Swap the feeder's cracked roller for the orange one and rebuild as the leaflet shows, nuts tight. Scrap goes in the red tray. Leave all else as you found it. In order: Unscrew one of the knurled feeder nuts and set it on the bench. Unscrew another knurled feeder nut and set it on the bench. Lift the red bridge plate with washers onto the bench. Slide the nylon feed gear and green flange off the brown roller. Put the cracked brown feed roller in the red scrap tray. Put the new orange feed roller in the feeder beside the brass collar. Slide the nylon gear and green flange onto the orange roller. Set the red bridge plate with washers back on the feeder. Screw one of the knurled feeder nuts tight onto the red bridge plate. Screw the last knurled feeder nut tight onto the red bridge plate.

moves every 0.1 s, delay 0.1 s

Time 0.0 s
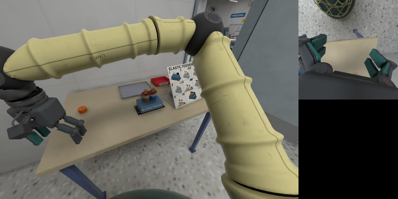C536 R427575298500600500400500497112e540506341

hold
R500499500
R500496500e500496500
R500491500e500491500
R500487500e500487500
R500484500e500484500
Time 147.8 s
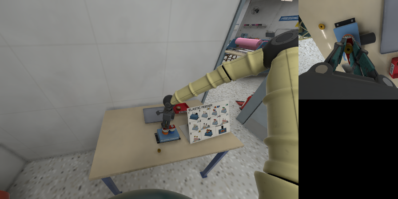C536 R533656380500600500553500585022e606514335

R499499500500553500500
R499499500500552500500
R499499500500552499500e466478497
R499499500500553499500
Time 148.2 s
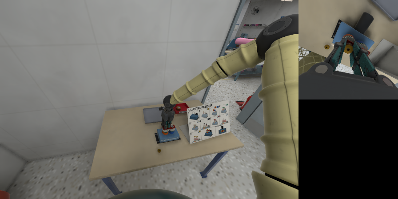C536 R533656380500600500598500520022e593505334

R499499500500553499500
R499499500500552499500e460480497
R499499500501552499500
R499499500501553499500
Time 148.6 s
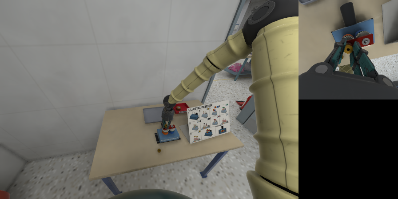C536 R533656380500600500582500443022e577497333

R499499500500552499500
R499499500500552500500e460489495
R499499500500552500500
R499499500500536499500
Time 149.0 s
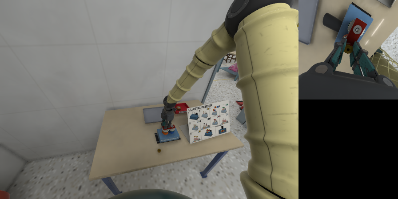C536 R533656380499600500516500401022e561492331

R499499500500514499512
hold
hold
hold
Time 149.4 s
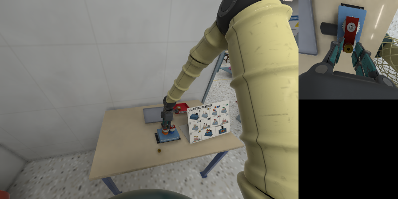C536 R533656380500600500504500400034e558491331

hold
R500500499500484500500
R500500499500462500500
R500500500500451500500
R500500500500448500500
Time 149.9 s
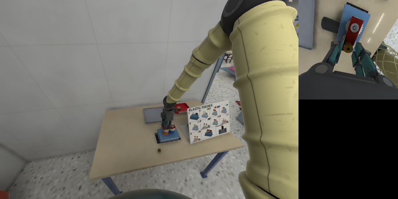C536 R533656380500600500540500408034e567494332

R499500500500447500500e537513504
R499500500500448500500
R500500500500448500500e539517504
R500500500500448500500
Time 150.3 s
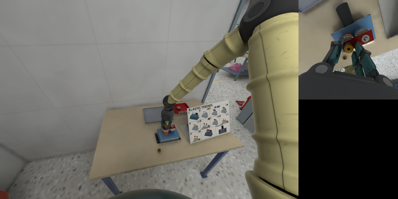C536 R533655380500600501594500465034e584500333

R500501500499448500500e536520504
R500500500499448500500
R499500500500448500500
R500500500500448500500e528519501
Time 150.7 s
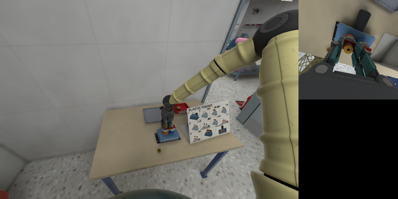C536 R533656380500600500590500544034e599509335

R500500499500448500500
R500500500500448500500
R500500500499448500500
R499500500499448500500e518517501
